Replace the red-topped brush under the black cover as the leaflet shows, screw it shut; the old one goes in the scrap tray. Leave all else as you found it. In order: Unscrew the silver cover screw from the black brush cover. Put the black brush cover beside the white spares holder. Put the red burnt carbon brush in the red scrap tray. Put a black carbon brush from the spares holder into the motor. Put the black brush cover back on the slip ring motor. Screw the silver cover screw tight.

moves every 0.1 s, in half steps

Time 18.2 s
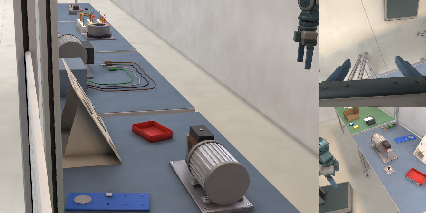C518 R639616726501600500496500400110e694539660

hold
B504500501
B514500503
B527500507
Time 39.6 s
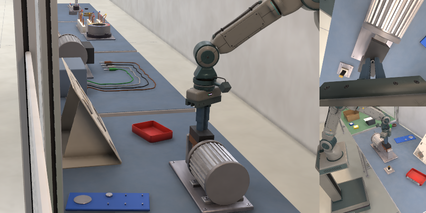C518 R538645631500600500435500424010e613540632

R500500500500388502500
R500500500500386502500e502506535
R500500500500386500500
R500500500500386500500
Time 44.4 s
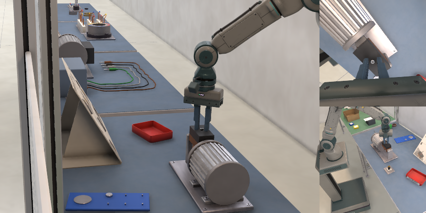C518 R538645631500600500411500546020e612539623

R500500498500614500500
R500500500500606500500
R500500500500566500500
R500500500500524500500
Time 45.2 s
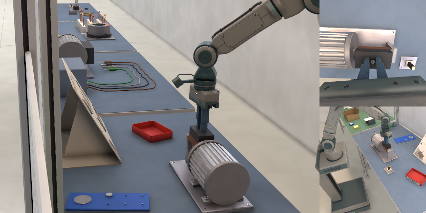C518 R538645631500600500464500593010e611540618

hold
hold
R502500500500492500500
R502500500500452500500
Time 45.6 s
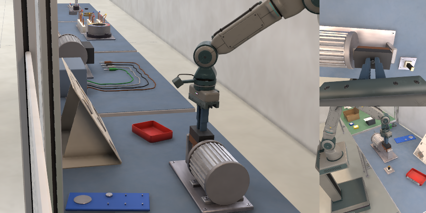C518 R538645631500600500458500591010e612539618

R502500500500410500500e503500528
R500500500500390500500
R500500500500386500500
R500500500500386500500
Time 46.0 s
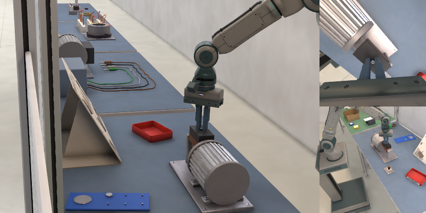C518 R538645631500600500405500531010e612540623

R500500500500386500500
R500500500500386502500
R500500500500388502500e504502532
R500500500500388500500
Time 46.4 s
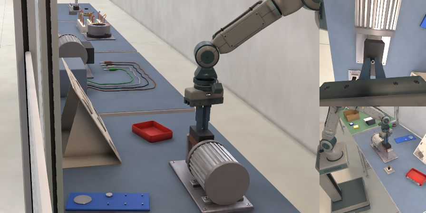C518 R538645631500600500414500449010e613540629

R500500500500386500500
R500500500500386502500
R498500500500386502500
R498500500502386500500e500508533
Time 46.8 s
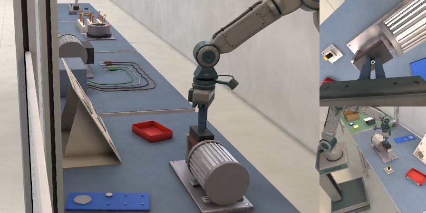C518 R539645631500600500482500402010e613541635

R498500500502386500500
R498500500500386502500
R498500500500386502500
R498500500500386500500
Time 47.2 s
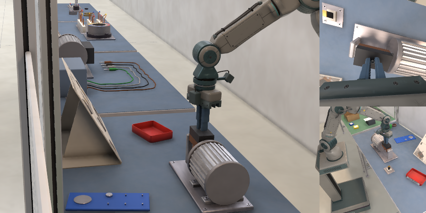C518 R538645631500600500563500422010e614543642

R499500498500386500500
R499500498500386502500e500516541
R499500498500386502500
R499500498498388501500
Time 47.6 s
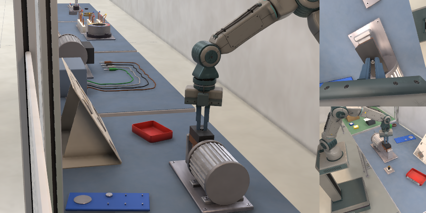C518 R538645631500600500600500497010e614546651

R500500498500388500500
R500500498500386500500
R500500498500386500500e499530547
R500500498498386501500
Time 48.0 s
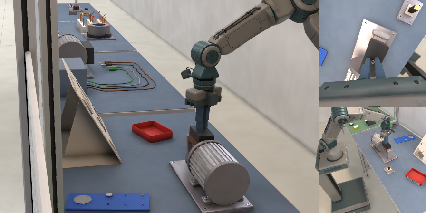C518 R538645631500600501568500573010e613551659

R500500498498394501500
R500500498500434500500
R500500498500476500500
hold
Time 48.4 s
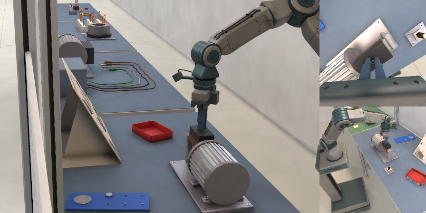C518 R538645631500600500534500594010e613555664

hold
R500500498498500500510
R500500498498500500509
hold
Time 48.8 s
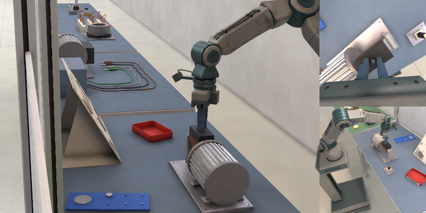C518 R538645631500600500533500594019e613555665

hold
R500500502500508500500
R500500502500548500500
R500500500500590498500
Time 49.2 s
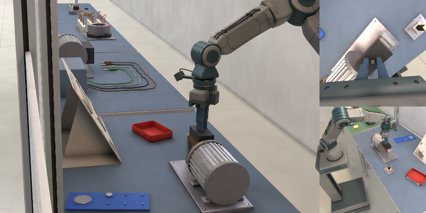C518 R538645631500600499555500583019e613554663

R500500498500610498500
R500500498500614500500e503472462
R502498500500614500500
R502498500500614500500
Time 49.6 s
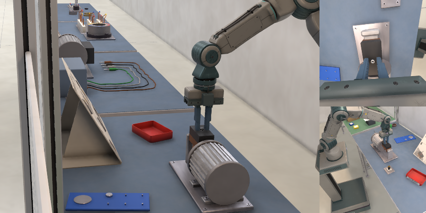C518 R538645631500600500599500513019e613548655

R500500500500614498500
R498500500500614498500
R498500501500614500500e500486467
R500498500500614500500
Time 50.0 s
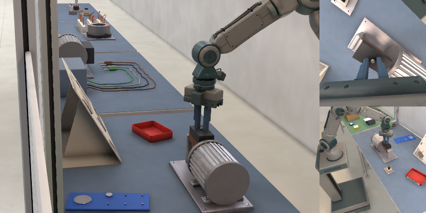C518 R538645631500600500574500433019e614544646

R502500500500612498500
R500500500500612498500
R500500500500614500500
R500500500500614500500
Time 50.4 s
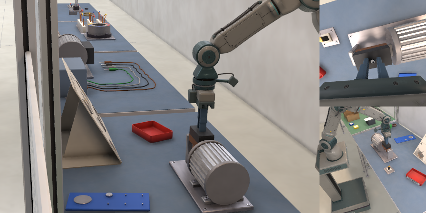C518 R538645631500600500499500400019e613541638

R500500500500614500500e500494475
R500500500500614500500
R502500500498614500500
R500500500498614500500
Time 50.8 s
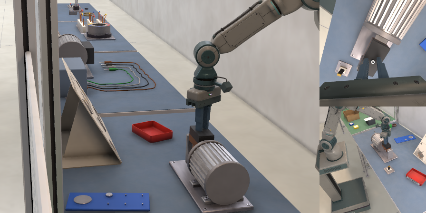C518 R538645631500600500431500428019e613540632

R500500500500614498500
R500500500500612498500
R500498498500612500500
R500498500500614500500e501498480
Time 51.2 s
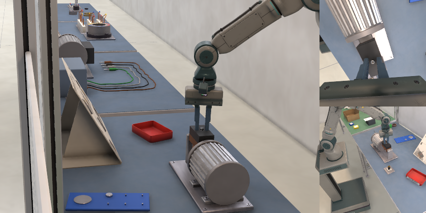C518 R538645631500600500401500515019e612540625

R500500500500614500500
R500502502500614500500
R500500500500614500500
R500500500500606500500
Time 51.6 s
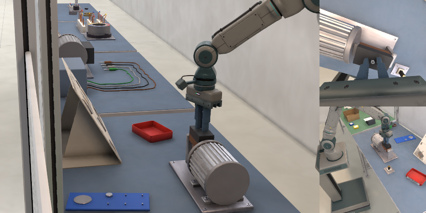C518 R538645631500600500447500585019e612539620

R500500500500566500500
hold
R500500500500502500500
R500500500500500500500
hold
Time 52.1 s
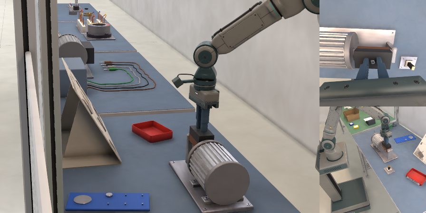C518 R538645631500600500464500593019e612540618

R500500500500500500481
hold
hold
hold
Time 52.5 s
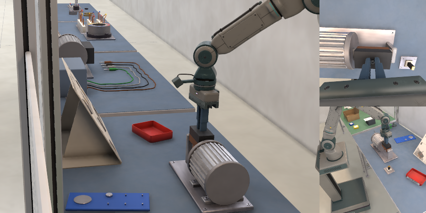C518 R538645631500600500464500593010e612540618

R502500500500492500500
R502500500500454500500
R502500500500412500500
R500500500500392500500
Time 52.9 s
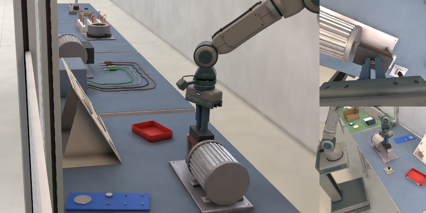C518 R538645631500600500428500569010e612539620

R500500500500388500500e502500532
R500500500500390500500
R500500500500390500500
R500500500500390502500
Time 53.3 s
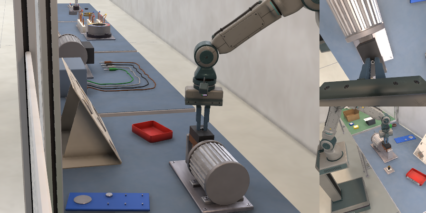C518 R538645631500600500400500493010e612540626

R500500500500390502500
R500500500500388500500
R500500500502388500500e502506532
R498500500500390500500
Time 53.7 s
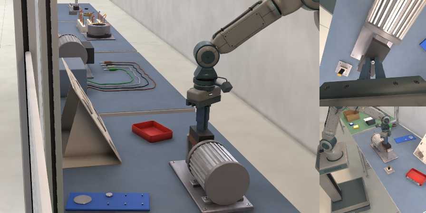C518 R538645631500600500439500421010e613540632

R498500500500390500500
R498500500500390502500
R498500500500390502500
R498500500500388502500
